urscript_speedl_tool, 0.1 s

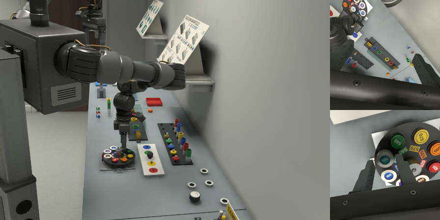R -142 737 1323, 0 100 0, 21 0 -98, 40. L -289 305 1410, 0 100 0, -71 0 71, 110. Base. Camera 808, 3 39 92, 100 -7 0

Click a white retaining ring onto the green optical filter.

speedl(in_tool([0.176, 0.111, -0.032, 0.00, 0.01, -0.62]), a=5) # right
rq_move(147) # right
speedl(in_tool([0.000, 0.000, 0.000, 0.00, 0.00, 0.00]), a=5) # left
rq_move(0) # left
set_base([0.000, 0.000, 0.00])
